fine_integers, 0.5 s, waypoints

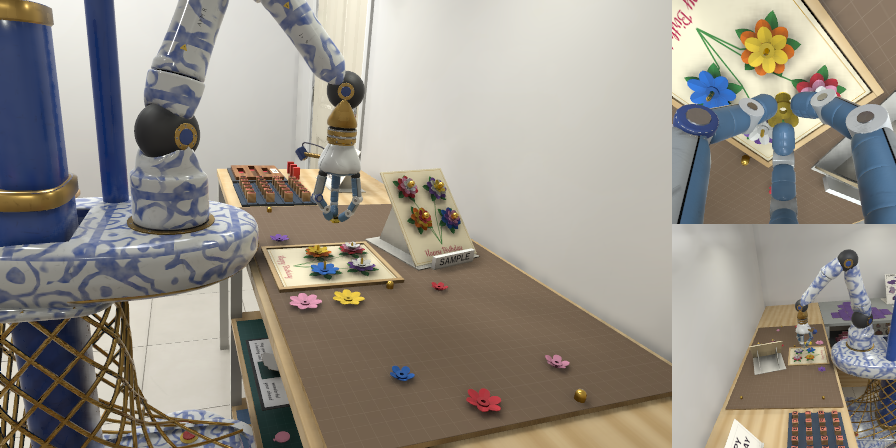R 387 -6 113, -1 1 -100, 95 31 -1, 15, tips 0 -14 146, 14 7 146, -15 8 146. Base. Camera 108 -894 402, 29 90 -32, 96 -28 7
38696,-581,11257,-18431,-25287,21,1483,0,-1444,14568,1367,654,14607,-1462,797,14628,0,0,0

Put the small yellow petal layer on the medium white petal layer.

42986,-8193,10243,-19287,-24711,-20,51,0,-1285,14515,994,523,14441,-1124,643,14461,24,7,0
